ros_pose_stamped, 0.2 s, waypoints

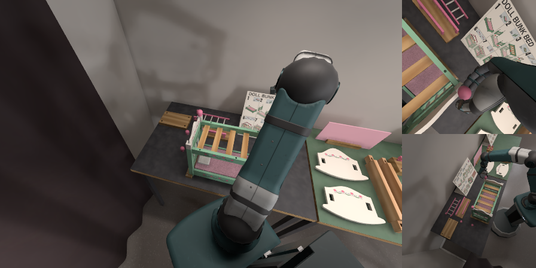R 320 -400 342, -50 34 -80, 66 -45 -60, 33, tips 15 23 124, 21 71 125, 4 71 126. Base. Camera 9 138 895, 57 -29 -77, -45 -89 0
pose: {position: {x: 0.3205, y: -0.3995, z: 0.3416}, orientation: {x: -0.837, y: -0.445, z: 0.149, w: 0.281}}
gripper: {position: 0.0334}
thumb: {thumb_x: 0.0150, thumb_y: 0.0229, thumb_z: 0.1244}
index: {index_x: 0.0208, index_y: 0.0713, index_z: 0.1252}
middle: {middle_x: 0.0044, middle_y: 0.0714, middle_z: 0.1256}
base: {forward: 0.0000, left: 0.0000, turn_left: 0.000}

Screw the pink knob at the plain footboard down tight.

pose: {position: {x: 0.3199, y: -0.3969, z: 0.3421}, orientation: {x: -0.539, y: -0.780, z: 0.261, w: 0.181}}
gripper: {position: 0.0330}
thumb: {thumb_x: 0.0151, thumb_y: 0.0236, thumb_z: 0.1244}
index: {index_x: 0.0217, index_y: 0.0713, index_z: 0.1252}
middle: {middle_x: 0.0035, middle_y: 0.0714, middle_z: 0.1255}
base: {forward: 0.0001, left: 0.0000, turn_left: 0.001}
